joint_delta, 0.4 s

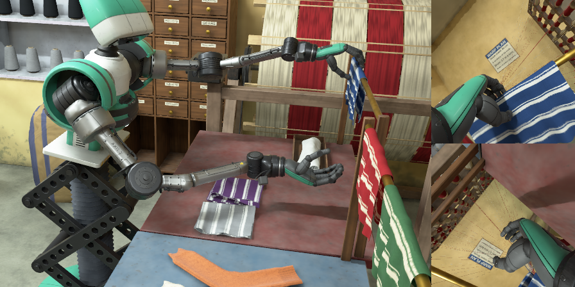R joints 51 16 -43 71 -50 -33 -95, 766 -135 975, 77 0 64, 64 0 -77, 49, tips 15 15 124, 21 79 125, 4 79 125, -13 80 122, -28 81 109. L joints 92 29 -58 62 20 -37 46, 829 209 1156, 74 1 -67, -67 0 -74, 40, tips 15 -20 125, 21 -75 125, 4 -75 126, -12 -75 121, -28 -76 109. Torso joints 211. Base. Camera 635 -1359 1513, -15 91 -39, 98 18 3

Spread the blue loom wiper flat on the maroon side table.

R500500500500501500500500t500500500i500500500r500500500l500500500 L499465502496467478522485t500500500i500504500m500505499r500501500l500500500 B500500500
